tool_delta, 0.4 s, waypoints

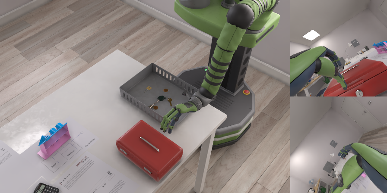R -92 764 1319, -1 7 -100, -100 -1 1, 118, tips 15 -28 141, 23 110 144, 6 110 144. L 85 1229 955, -56 62 -55, 44 78 43, 56, tips 15 -5 146, 23 -76 144, 6 -76 144. Camera 1345, -1 73 68, 100 1 0

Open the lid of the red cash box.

R500500500 L500514514504500500501t500500500i500500501m500500500
